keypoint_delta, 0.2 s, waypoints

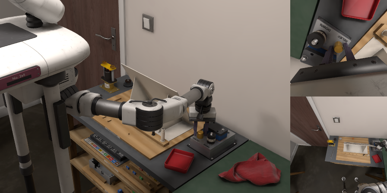R 247 940 1321, 0 100 0, -100 0 4, 33. Base. Camera 1018, 0 50 87, 100 0 0

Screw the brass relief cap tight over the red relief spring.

R500500500495500524505500476 B500500500
